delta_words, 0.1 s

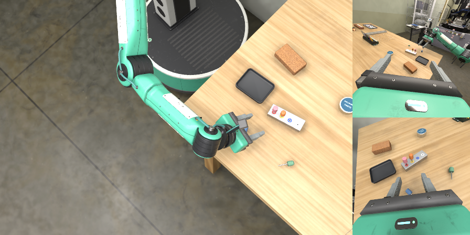R 131 1275 399, 70 60 39, 49 0 -87, 55. L 322 1107 836, -16 21 -97, -99 3 17, 110. Camera 1349, -8 94 32, 100 9 0

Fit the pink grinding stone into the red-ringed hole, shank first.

R left 3 up 4 near 2 tipaway 0 L right 0 tipaway 0
